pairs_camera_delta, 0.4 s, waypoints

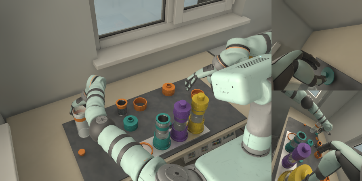R 250 -4 943, 2 76 65, -98 -11 17, 81, tips 13 -10 103, 18 88 105, 3 89 105. L -260 112 1161, 3 76 65, 99 -11 8, 27, tips 13 -19 105, 17 -60 105, 3 -60 105. Base. Camera 886, -3 -76 -65

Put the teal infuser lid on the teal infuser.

R: position x=+0 y=+0 z=+0 grip=-1 thumb thumb_x=+0 thumb_y=+0 thumb_z=+0 index index_x=+0 index_y=+1 index_z=+0 middle middle_x=+0 middle_y=+0 middle_z=+0 | L: position x=+1 y=+16 z=+13 grip=-14 thumb thumb_x=+0 thumb_y=-8 thumb_z=+0 index index_x=+0 index_y=+6 index_z=+0 middle middle_x=+0 middle_y=+8 middle_z=+0 | base forward=+0 left=+0 turn_left=+0.0
